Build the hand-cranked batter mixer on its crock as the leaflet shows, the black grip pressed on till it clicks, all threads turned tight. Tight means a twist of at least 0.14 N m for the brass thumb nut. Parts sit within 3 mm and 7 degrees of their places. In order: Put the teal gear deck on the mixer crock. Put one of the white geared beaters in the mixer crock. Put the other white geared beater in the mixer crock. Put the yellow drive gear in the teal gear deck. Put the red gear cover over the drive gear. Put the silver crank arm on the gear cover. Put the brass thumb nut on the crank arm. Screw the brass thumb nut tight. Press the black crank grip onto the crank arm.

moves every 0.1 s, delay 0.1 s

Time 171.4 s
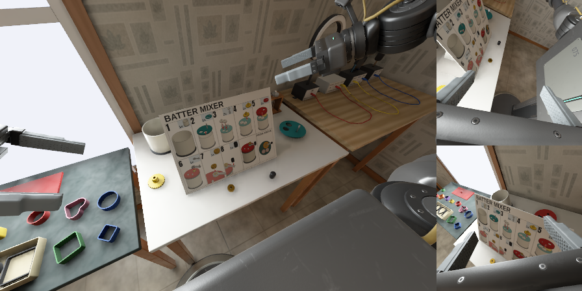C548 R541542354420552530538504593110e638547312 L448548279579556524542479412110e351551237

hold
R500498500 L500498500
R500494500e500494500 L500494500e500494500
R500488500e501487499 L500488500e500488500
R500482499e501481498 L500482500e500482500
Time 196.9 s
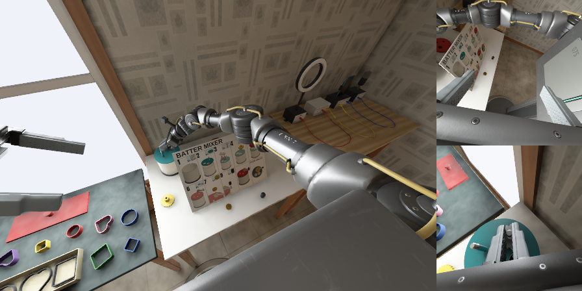C548 R426649382426567501501500600011e524579343 L448548279579556525542479412110e351550237

hold
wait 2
R501502500500500499519
hold
hold
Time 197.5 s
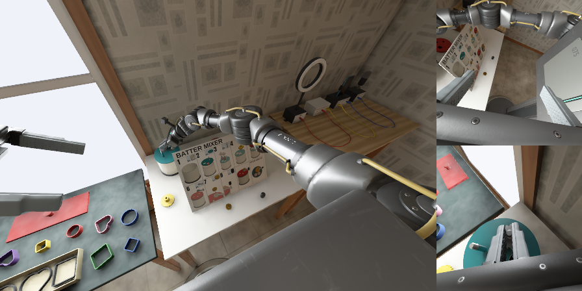C548 R426649382426567501501500600011e523579343 L448548279579556525542479412110e351551237

R500501500500500500500
hold
hold
R503493500
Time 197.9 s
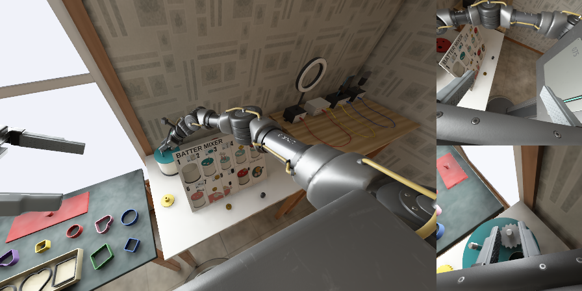C548 R426649382426567501501500600030e523579343 L448548279579556524542479412110e351550237

R508481500
R518472504500502500500
R529470509499506500500
R540476515497510499500
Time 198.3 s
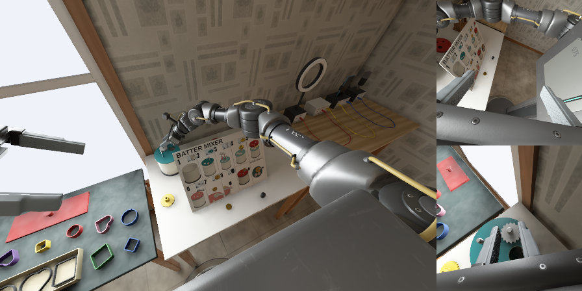C548 R431642383426567502503500600030e531575346 L448548279579556524542479412110e351550237

R547485520496514499500
R550491524496517499500
R551494525497517499500
R550495526498517499500
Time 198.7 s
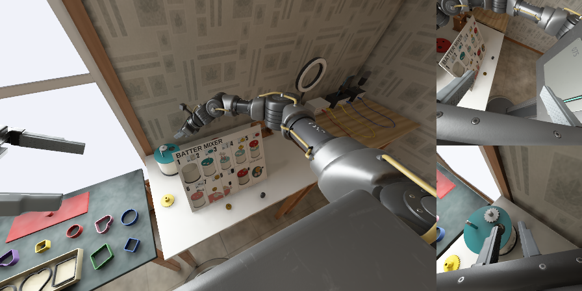C548 R450635392429569515524505597030e550572351 L448548279579556524542479412110e351551237

R551495526498517498500
R551496526498517498500
R551496526499516498500
R551497526499516498500
